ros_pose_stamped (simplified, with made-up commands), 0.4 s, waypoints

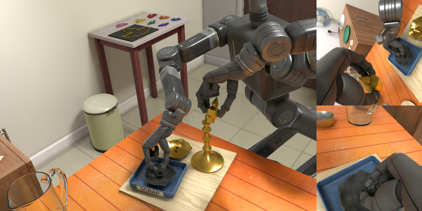R 532 268 51, 3 51 -86, 100 -3 1, 2, tips 16 33 122, 17 58 122, 7 44 71, -10 40 63, -21 40 57. L 382 378 309, 38 28 -88, -59 81 0, 27, tips 15 -27 124, 23 -68 125, 7 -68 125, -10 -43 56, -22 -42 51. Base. Camera 635 1002 758, -14 -83 -53, -97 23 -10
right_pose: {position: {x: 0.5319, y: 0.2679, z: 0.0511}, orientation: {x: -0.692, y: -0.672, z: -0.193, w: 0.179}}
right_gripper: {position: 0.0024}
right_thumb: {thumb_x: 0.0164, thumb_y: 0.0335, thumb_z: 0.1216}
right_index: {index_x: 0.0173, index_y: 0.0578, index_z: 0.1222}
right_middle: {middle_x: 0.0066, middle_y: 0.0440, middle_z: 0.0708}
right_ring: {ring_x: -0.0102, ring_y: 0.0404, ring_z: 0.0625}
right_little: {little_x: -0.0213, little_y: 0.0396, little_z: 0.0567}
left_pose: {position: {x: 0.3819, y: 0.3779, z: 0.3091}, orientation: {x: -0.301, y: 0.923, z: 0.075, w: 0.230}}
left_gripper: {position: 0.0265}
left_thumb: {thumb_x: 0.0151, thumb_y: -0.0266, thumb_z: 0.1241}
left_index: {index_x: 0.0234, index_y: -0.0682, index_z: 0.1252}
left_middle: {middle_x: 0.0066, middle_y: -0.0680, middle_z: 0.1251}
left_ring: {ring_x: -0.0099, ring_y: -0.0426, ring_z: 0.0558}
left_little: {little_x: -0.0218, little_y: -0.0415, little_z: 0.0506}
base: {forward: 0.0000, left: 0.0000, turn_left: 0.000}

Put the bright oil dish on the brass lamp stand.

right_pose: {position: {x: 0.4839, y: 0.2075, z: 0.0809}, orientation: {x: -0.694, y: -0.671, z: -0.189, w: 0.181}}
right_gripper: {position: 0.0218}
right_thumb: {thumb_x: 0.0150, thumb_y: 0.0213, thumb_z: 0.1240}
right_index: {index_x: 0.0153, index_y: 0.0726, index_z: 0.1255}
right_middle: {middle_x: 0.0057, middle_y: 0.0440, middle_z: 0.0734}
right_ring: {ring_x: -0.0102, ring_y: 0.0404, ring_z: 0.0652}
right_little: {little_x: -0.0214, little_y: 0.0394, little_z: 0.0593}
left_pose: {position: {x: 0.3817, y: 0.3774, z: 0.3098}, orientation: {x: -0.301, y: 0.922, z: 0.075, w: 0.230}}
left_gripper: {position: 0.0117}
left_thumb: {thumb_x: 0.0156, thumb_y: -0.0404, thumb_z: 0.1207}
left_index: {index_x: 0.0229, index_y: -0.0603, index_z: 0.1233}
left_middle: {middle_x: 0.0056, middle_y: -0.0628, middle_z: 0.1230}
left_ring: {ring_x: -0.0102, ring_y: -0.0420, ring_z: 0.0560}
left_little: {little_x: -0.0211, little_y: -0.0407, little_z: 0.0510}
